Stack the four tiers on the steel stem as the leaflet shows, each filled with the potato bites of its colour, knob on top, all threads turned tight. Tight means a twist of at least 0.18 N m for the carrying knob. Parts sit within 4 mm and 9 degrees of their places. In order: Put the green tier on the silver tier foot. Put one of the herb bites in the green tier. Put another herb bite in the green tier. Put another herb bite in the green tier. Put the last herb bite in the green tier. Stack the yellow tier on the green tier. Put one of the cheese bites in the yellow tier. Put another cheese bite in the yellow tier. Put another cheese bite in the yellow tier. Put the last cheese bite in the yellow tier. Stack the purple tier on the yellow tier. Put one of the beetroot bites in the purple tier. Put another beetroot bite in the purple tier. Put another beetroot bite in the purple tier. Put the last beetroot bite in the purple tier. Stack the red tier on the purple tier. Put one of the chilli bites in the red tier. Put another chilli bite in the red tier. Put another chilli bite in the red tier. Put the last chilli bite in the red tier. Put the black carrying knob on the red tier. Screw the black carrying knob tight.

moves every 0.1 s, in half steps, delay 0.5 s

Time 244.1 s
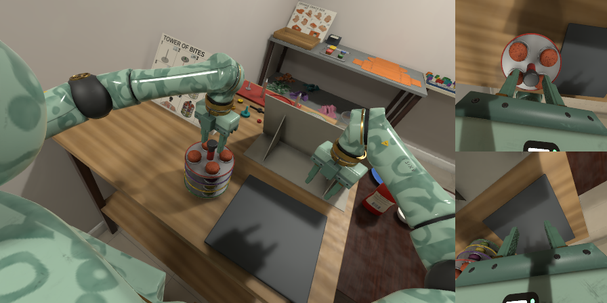C544 R582609335500600500562500422052e586563263 L507607363500600500590500457048e437567353

L498498499500394500500
L499498497501392498500
L499498497501392498500
L499498497500394500500
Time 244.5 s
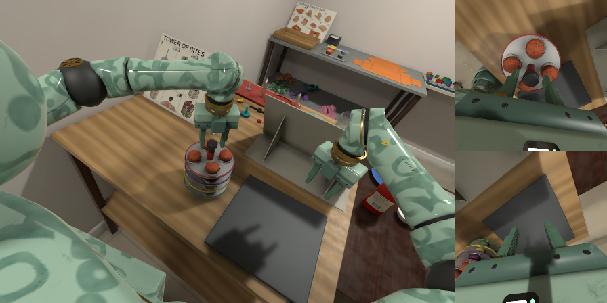C544 R582609335500600500562500422052e586563263 L507607363500600500596500527048e436562354

L499498497498392499500
L499498497501392498500
L498498499501392498500
L499498497501392498500
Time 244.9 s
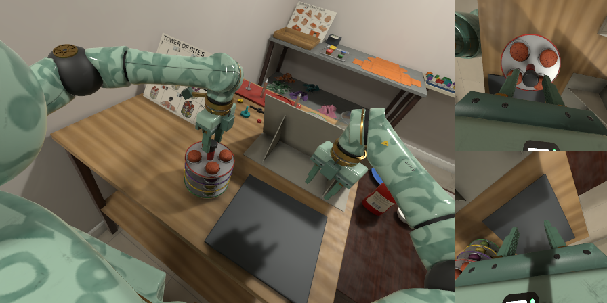C544 R582609335500600500562500422052e586563263 L507607363500600500547500588048e435555353

L501498498500392500500e502488492
L501500498498394499500e502496496
L500500500499392497500e498504504
L498498499501392498500e499500502
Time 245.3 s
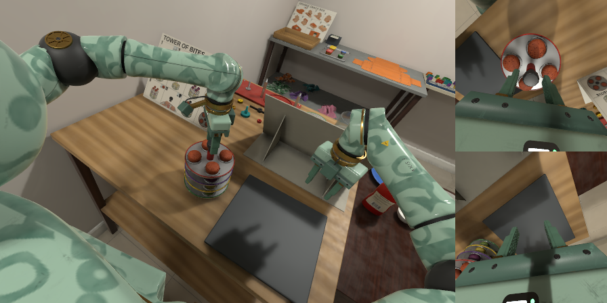C544 R582609335500600500562500422052e586563263 L507607363500600500459500591048e435547350

L499498497500400500500e501498498
L501498498500438500500
L501500498500478500500
L498500499
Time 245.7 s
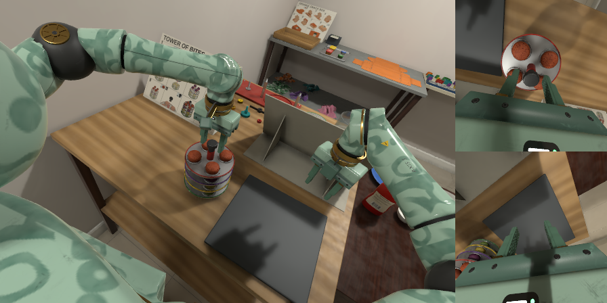C544 R582609335500600500562500422052e586563263 L507607362500600500410500543048e436545349

hold
L500498500501500498470
hold
hold
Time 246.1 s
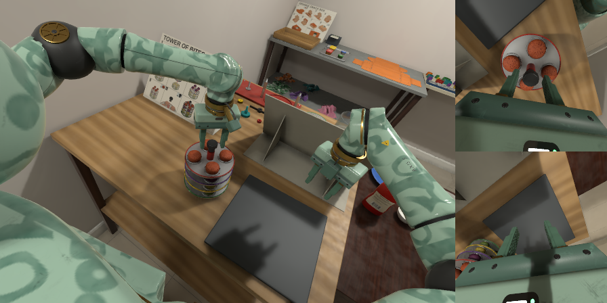C544 R582609335500600500562500422052e586562263 L507607362500600500403500477048e436545349

hold
L498498499500508500500
L498498499500544500500
L498500499500584500500
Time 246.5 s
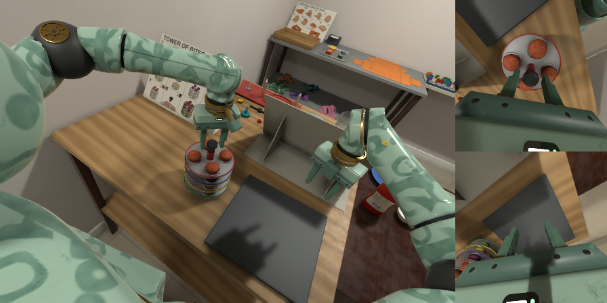C544 R582609335500600500562500422052e586563263 L507607362500600500403500475031e436545349

L498500499499602502500
L498500499499606502500
L498500499499606502500
L498500499499606502500
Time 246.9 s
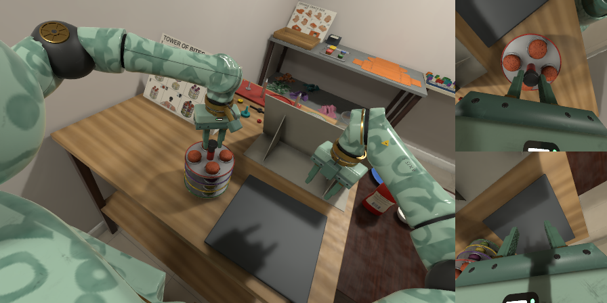C544 R582609335500600500562500422052e586563263 L507607362500600500403500477030e436545349

L498500499501606503500
L498500499501606503500
L498500499501606503500
L500500500502606501500
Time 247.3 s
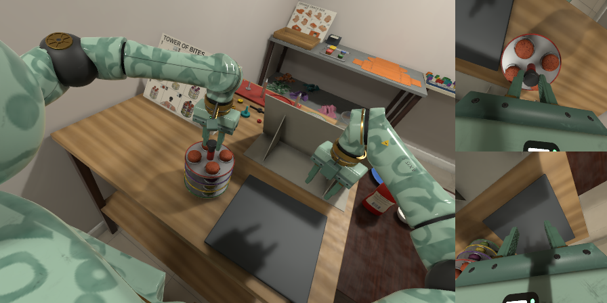C544 R582609335500600500562500422052e586562263 L507607363501600500416501554030e435553352

L500500500502604501500
L500500500502604501500
L500500500502606501500
L500500500502606501500
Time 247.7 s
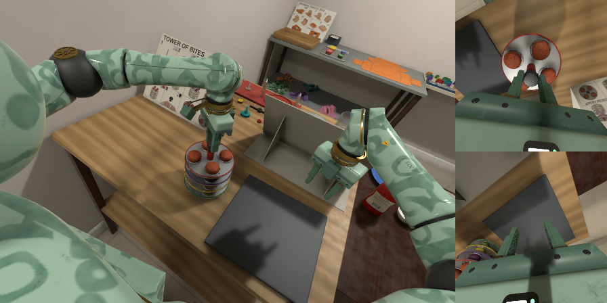C544 R582609335500600500562500422052e586562263 L507607363500600499470501595030e435558353

L500500500500606500500
L501500498500606500500
L501500498500606500500
L501500498500604500500e508518497
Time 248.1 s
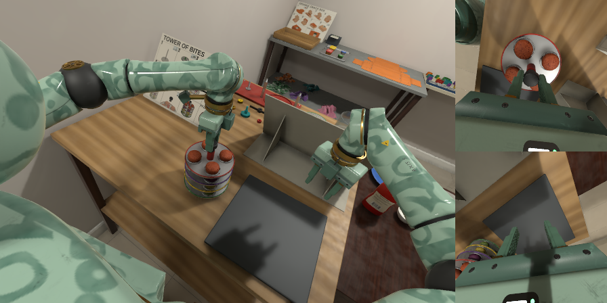C544 R582609335500600500562500422052e586562263 L507607363500600500555500584030e437566354

L501500498500604500500e504508500
L499500497500606500500e502504501
L499500497500606500500e500502500
L499498497499606502500e501498498
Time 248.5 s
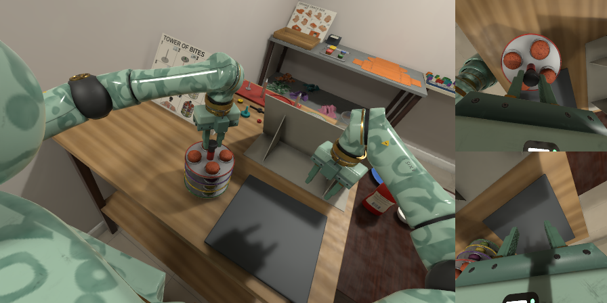C544 R582609335500600500562500422052e586562263 L507607363500600500596500528030e438571353

L499500497501606503500e503498499
L499500497501606503500e501500498
L499500497501606503500e501500498
L499500497502598501500e500500500
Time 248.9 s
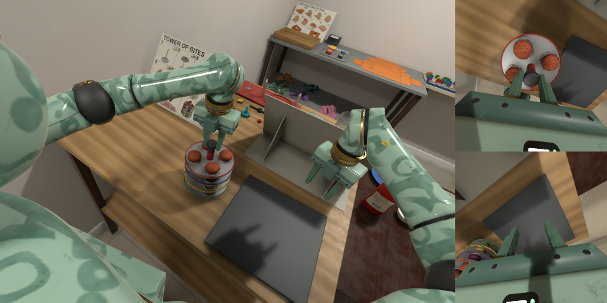C544 R582609335500600500562500422052e586563263 L507607363500600500582499443030e439573353

L499500497502562501500
hold
hold
hold
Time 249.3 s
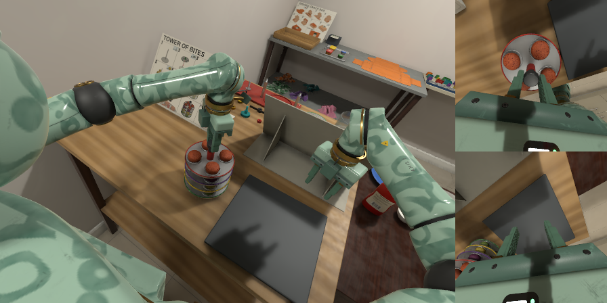C544 R582609335500600500562500422052e586563263 L507607363500600500517500401030e439573353

L499500497502500501518
hold
hold
L498498499500498500500
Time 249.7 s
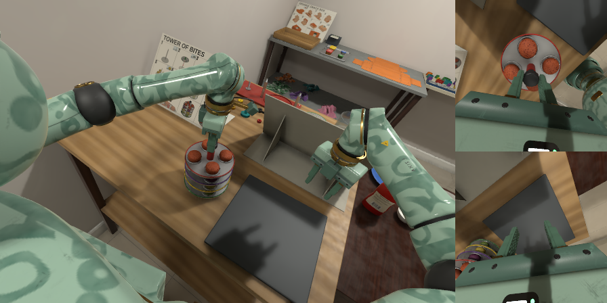C544 R582609335500600500562500422052e586563263 L507607363500600500480500402030e439574352

hold
hold
hold
L500498500500456500500
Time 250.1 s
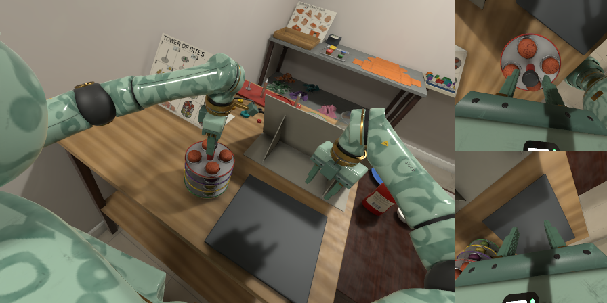C544 R582609335500600500562500422052e586563263 L507607363500600500480500402048e439574352

L499498502500410500500
L499496502501392498500
L500496500501392498500
L498498499500392500500
L497498501500392500500
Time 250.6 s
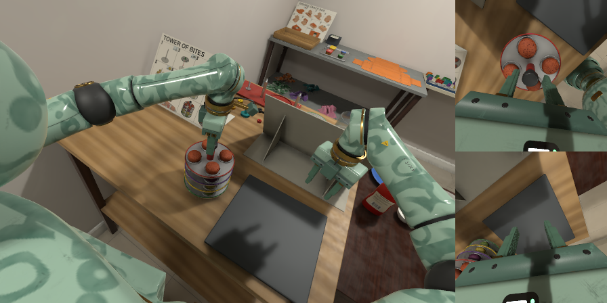C544 R582609335500600500562500422052e586563263 L507607362500600500484500401048e439573353

L498498499501390498500
L498498499501392498500
L498500499500394500500
L500498500500392500500
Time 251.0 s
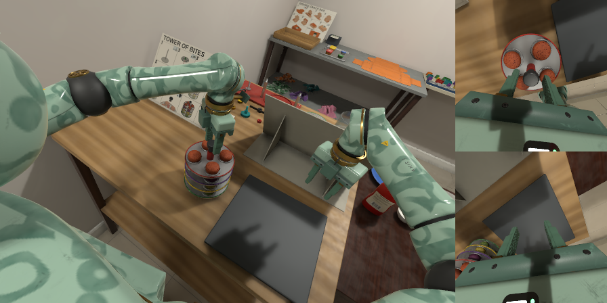C544 R582609335500600500562500422052e586563263 L507607363500600500559500419048e437565353

L501498498501392498500
L498498499501392498500
L496500498500392500500
L498498499500392500500
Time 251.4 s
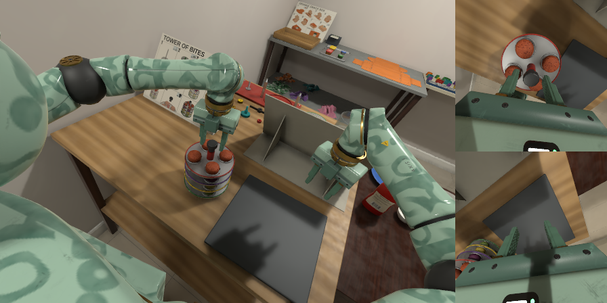C544 R582609335500600500562500422052e586563263 L507607363500600500598500478048e436560354

L501498498501392498500e500462487
L499498497501392498500
L499498497499392497500
L498498499499392497500e499490497
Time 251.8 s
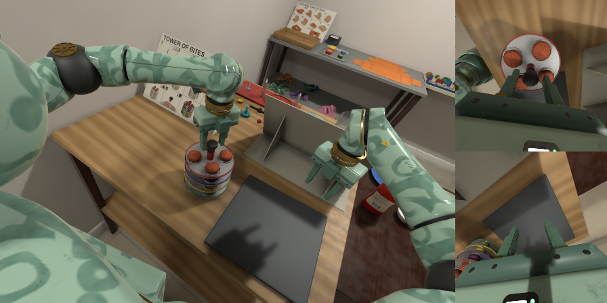C544 R582609335500600500562500422052e586563263 L507607363500600500583500556048e435554352

L498498499500392500500e501498498
L499500497500392500500e503500499
L499498497500392500500e498500499
L499500497501392498500e502500501
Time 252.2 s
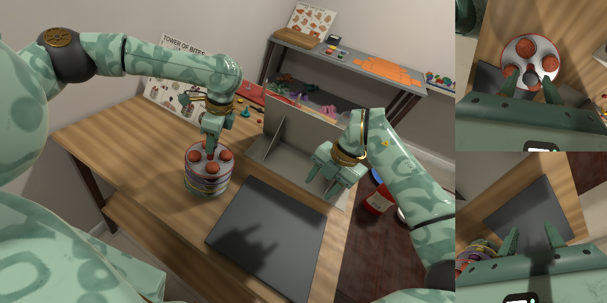C544 R582609335500600500562500422052e586563263 L507607363500600500516500599048e436547350

L500498500501392498500e501496498
L501498498499400497500e498504504
L501500498498438499500
L498500499500478500500
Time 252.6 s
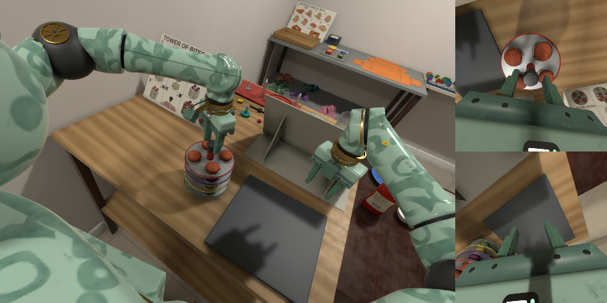C544 R582609335500600500562500422052e586563263 L507607363500600500439500580048e436545349

L499500497
hold
L498498499500500500470
L498498499
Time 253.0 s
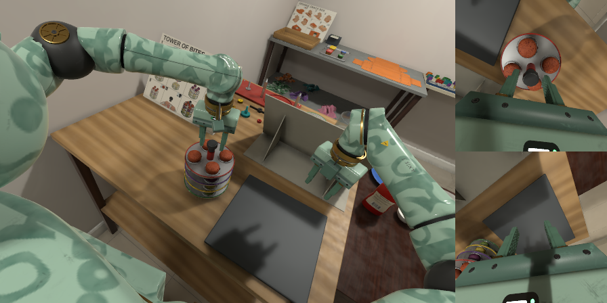C544 R582609335500600500562500422052e586563263 L507607362500600500401500513048e436545349

hold
hold
L498498499500508500500
L498500499500544500500
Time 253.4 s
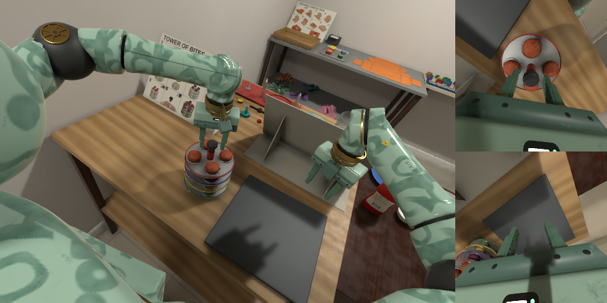C544 R582609335500600500562500422052e586563263 L507607362500600500400500503048e436545349

L498500499500584500500
L498500499500602500500
L498500499499606502500
L498500499499606502500
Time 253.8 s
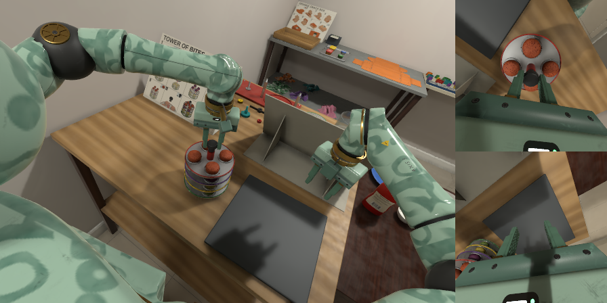C544 R582609335500600500562500422052e586563263 L507607362500600500400500504030e436545349

L500500500499606502500
L500500500500606500500
L500500500500606500500
L500500500500606500500
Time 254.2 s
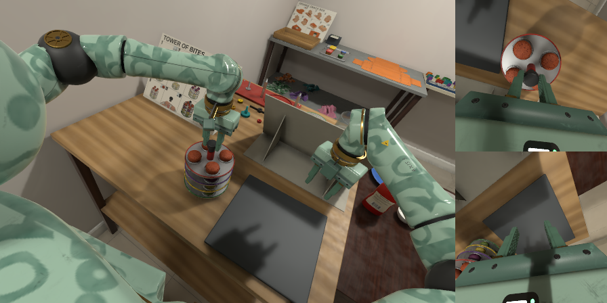C544 R582609335500600500562500422052e586563263 L507607362500600500415500552029e435550351

L500500500500606500500
L501500498500606500500
L501500498499606502500
L501500498499606502500
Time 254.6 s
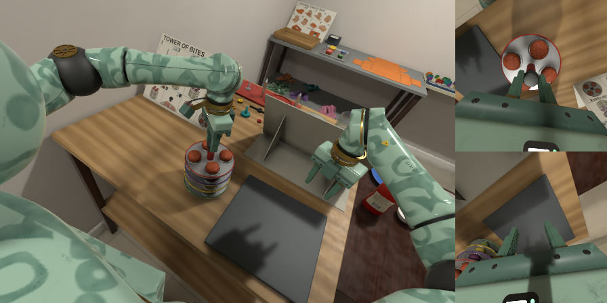C544 R582609335500600500562500422052e586563263 L507607363500600500477500597029e435557353

L501500498499606502500
L499500497499606502500
L499500497499604502500
L500500496499606502500
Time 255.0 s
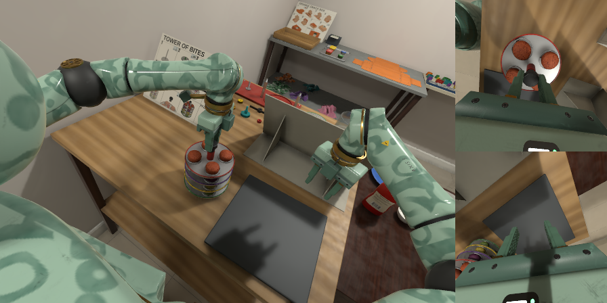C544 R582609335500600500562500422052e586563263 L507607363500600500562500579029e436565354

L499500497499606502500e511514496
L499500497499606502500e505502498
L499500497501606503500e503496499
L499500497501606503500e503496499
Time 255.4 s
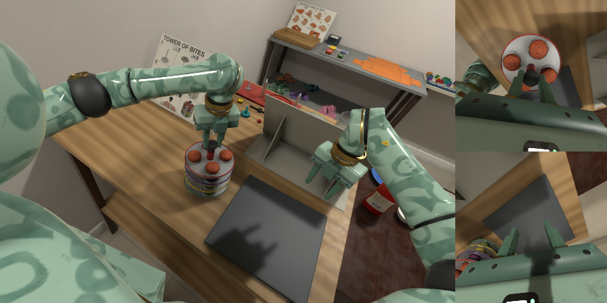C544 R582609335500600500562500422052e586563263 L507607363501600500599499511029e438571353

L499500497501606503500e503500499
L499500497501606503500e503498499
L498500499501606503500e501498498
L498500499502606501500
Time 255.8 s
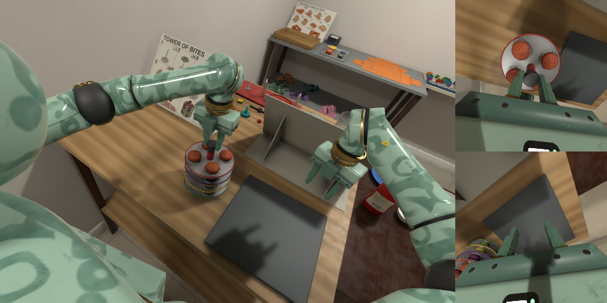C544 R582609335500600500562500422052e586563263 L507607363501600500578499437029e439573353

L498500499502598501500
L498498499502560501500
L498498499500522500500
hold
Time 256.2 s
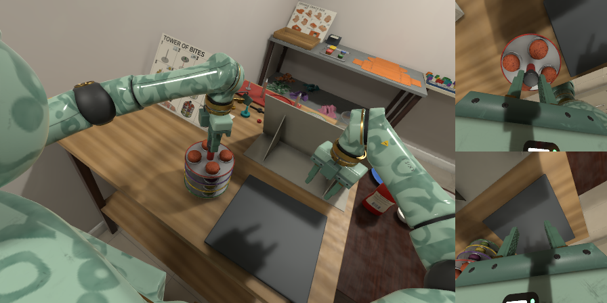C544 R582609335500600500562500422052e586563263 L507607363500600499519499402029e439573353

hold
L497498501500498500519
hold
hold
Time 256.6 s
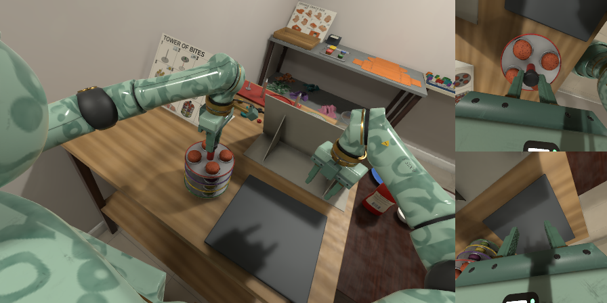C544 R582609335500600500562500422052e586563263 L507607363500600500455500411029e440576352

hold
L501500498
hold
hold
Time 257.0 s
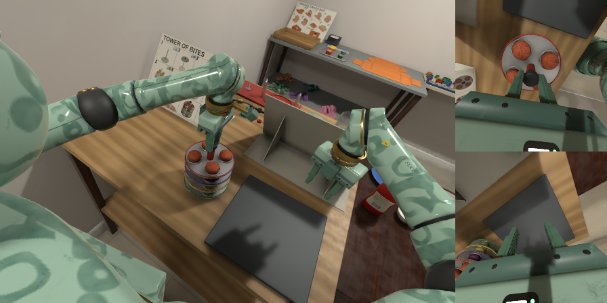C544 R582609335500600500562500422052e586563263 L507607363500600500454500411035e440576352

hold
L499498497501456498500
L499498497501412498500
L498498499500396500500
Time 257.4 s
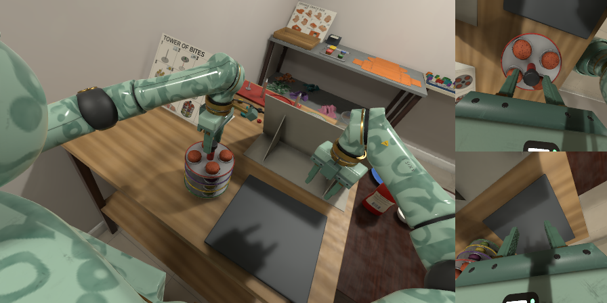C544 R582609335500600500562500422052e586563263 L507607363500600500454500411048e440576352

L500498500500394500500
L500498500500394500500
L498498499501396498500
L498498499501396498500
L498498499500394500500
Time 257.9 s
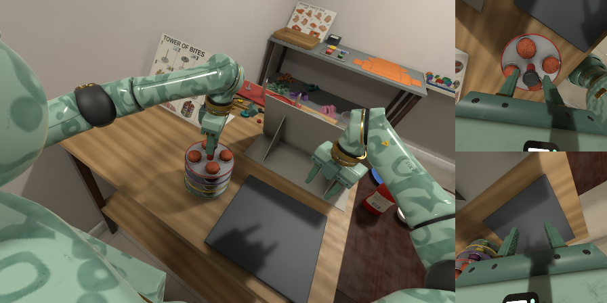C544 R582609335500600500562500422052e586563263 L507607363500600500484500401048e439574353

L498498499500394500500
L498498499500394500500
L498498499501396498500
L497498501501396498500
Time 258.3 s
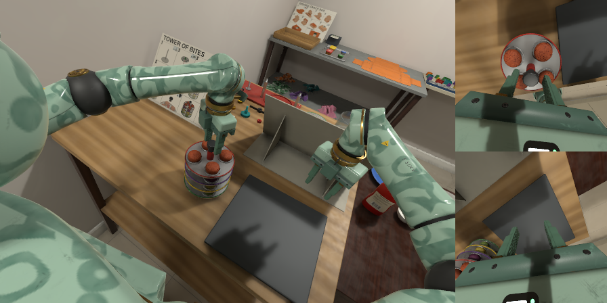C544 R582609335500600500562500422052e586563263 L507607363500600500559500419048e437567354

L498498499500394500500
L498498499500394500500
L499500497501396498500
L499500497501396498500
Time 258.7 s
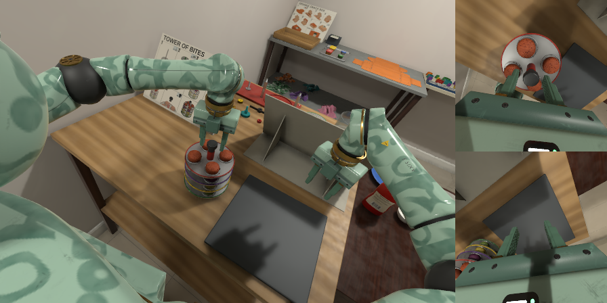C544 R582609335500600500562500422052e586563263 L507607363500600500600500496048e436559353

L498498499500396500500
L499498497498394499500
L499498497499394497500
L498498499501394498500
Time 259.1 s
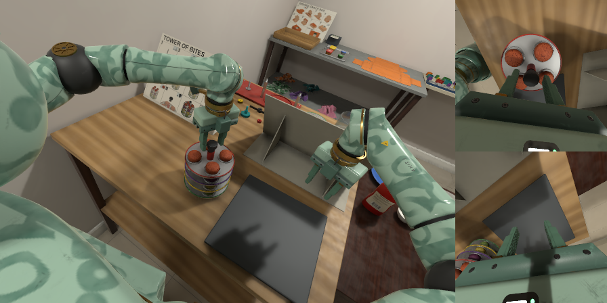C544 R582609335500600500562500422052e586563263 L507607363500600500573500569048e435552352

L500498500500396500500e502492495
L501498498500396500500e504504500
L499500497500394500500e499504502
L499500497501394498500e498496499
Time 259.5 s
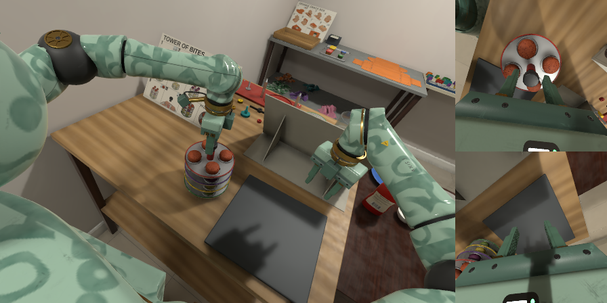C544 R582609335500600500562500422052e586563263 L507607363500600500512500599048e436548350

L499498497501396498500e500498500
L501498498500404500500e499500497
L500498500500438500500
hold
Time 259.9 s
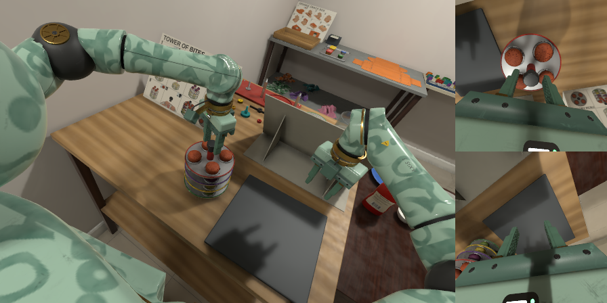C544 R582609335500600500562500422052e586563263 L507607363500600500430500572048e436545349

L499498497
L499500497499500497500
hold
L500500500500500500500
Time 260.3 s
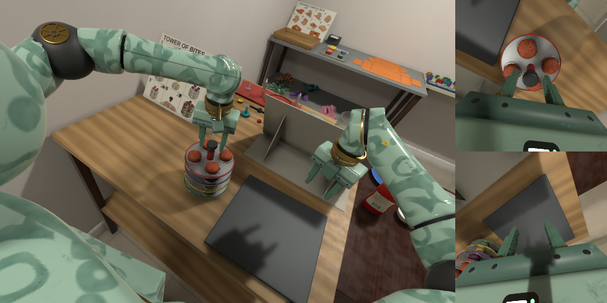C544 R582609335500600500562500422052e586563263 L507607362499600500400499507048e436545349

hold
L499498497
L498498499500500500470
hold
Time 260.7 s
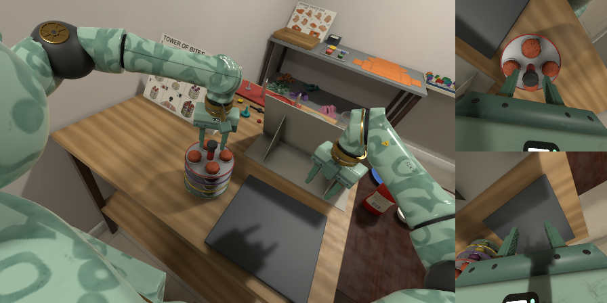C544 R582609335500600500562500422052e586563263 L507607362501600500400501503048e436545349

hold
hold
L498500499500508500500
L498500499500544500500
